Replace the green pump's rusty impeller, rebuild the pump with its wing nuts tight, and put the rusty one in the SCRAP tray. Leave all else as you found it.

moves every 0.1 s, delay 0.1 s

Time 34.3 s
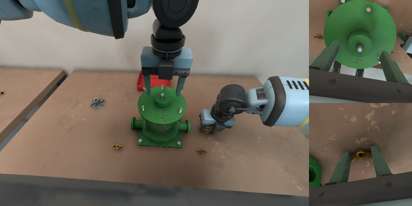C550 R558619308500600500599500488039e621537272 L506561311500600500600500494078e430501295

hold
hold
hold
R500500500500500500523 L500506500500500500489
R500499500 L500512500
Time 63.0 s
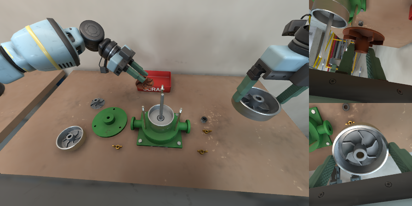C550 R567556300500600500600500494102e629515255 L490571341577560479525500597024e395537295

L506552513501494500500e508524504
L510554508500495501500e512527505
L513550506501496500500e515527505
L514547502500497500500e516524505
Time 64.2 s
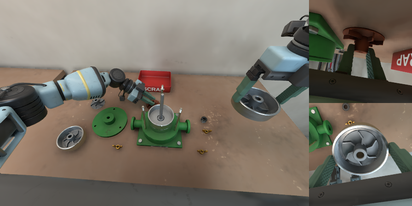C550 R567556300500600500600500494102e629515256 L498612347579560488515500599024e406560297

hold
L500499499
L499498499
L495495500
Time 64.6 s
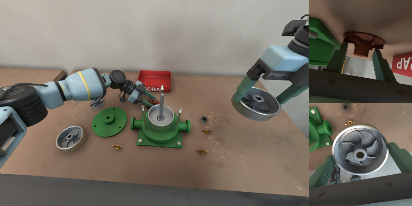C550 R567556300500600500600500494102e629515255 L498613347579560488515500599048e406560297

L489491502
L480485503
L474481504500499500500
L474484503
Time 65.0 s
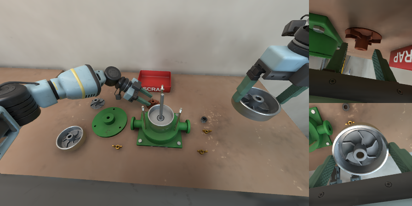C550 R567556300500600500600500494102e629515255 L492609348579560488515500599048e402558296

L475489502500499500500
L469492501500498500500
L461493501500498500500e476492487
L453493501500498500500
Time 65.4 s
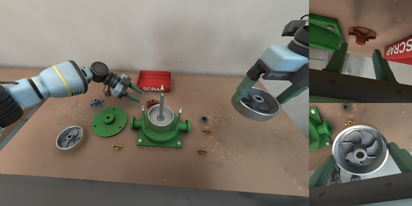C550 R567556300500600500600500494102e629515255 L477604349579560491512500599048e391554291

L450493501500498500500
L448496500499497500500
L449495501499497500500
L448496501500498500500e480494483
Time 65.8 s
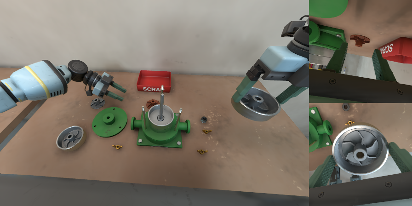C550 R567557300500600500600500494102e629515256 L458602349580560493508500600048e383553285

L448496501500498500500
L448497501500497500500
L448498500500497500500
L448499500500497500500
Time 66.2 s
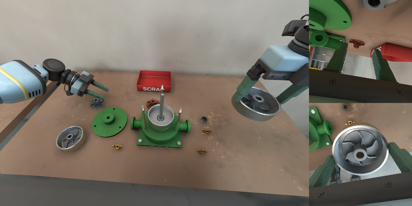C550 R567556300500600500600500494102e629515255 L435600349580560497504500600048e375551278

L450499501500497500500e492497491
L456501500500497500500e494497493
L465502500500497501500
L479504500
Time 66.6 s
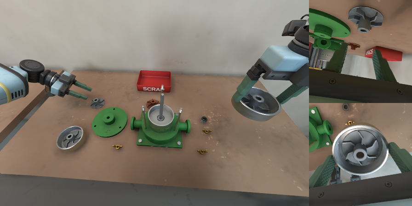C550 R567556300500600500600500494102e629515255 L415600349580560500500500600048e371551274

L492505501500499500500
hold
L500501500
hold
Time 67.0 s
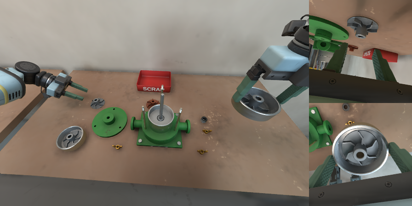C550 R567556300500600500600500494102e629515255 L411601349580560502498500600048e371552273

hold
L504505500500500500492
L509511500
L515518499
L518521499
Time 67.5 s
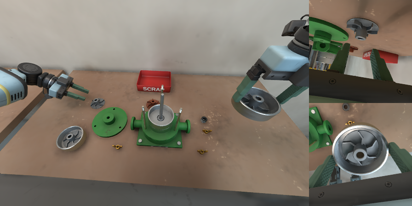C550 R567556300500600500600500494102e629515256 L413604349580560502498500600040e371553274

L517518499
L513513499
L511509499
L509507500500500500470
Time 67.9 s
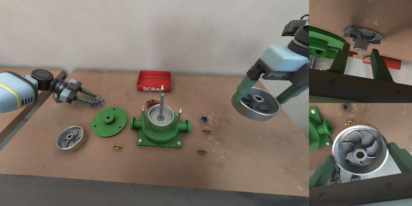C550 R567556300500600500600500494102e629515255 L421612349580560502498500600040e373556274

L505504500
L502502500
hold
L501501500
